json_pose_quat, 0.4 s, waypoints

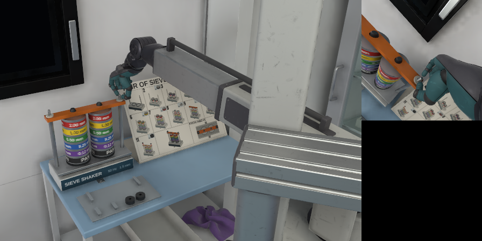R 484 723 258, 0 0 -100, 46 89 0, 3, tips 18 30 105, 18 63 105, 7 32 74, -8 29 67, -17 31 59. Base. Camera -677 154 814, 86 26 -45, 30 -96 2
{"arm": {"position": [0.484, 0.723, 0.258], "rotation": [0.001, 0.236, 0.972, 0.002], "gripper": 0.003, "thumb": [0.018, 0.030, 0.105], "index": [0.018, 0.063, 0.105], "middle": [0.007, 0.032, 0.074], "ring": [-0.008, 0.029, 0.067], "little": [-0.017, 0.031, 0.059]}, "base": [0.000, 0.000, 0.000]}

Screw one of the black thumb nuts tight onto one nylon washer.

{"arm": {"position": [0.484, 0.723, 0.282], "gripper": 0.021, "thumb": [0.017, 0.020, 0.106], "index": [0.017, 0.077, 0.105], "middle": [0.007, 0.035, 0.084], "ring": [-0.009, 0.032, 0.074], "little": [-0.017, 0.032, 0.069]}}
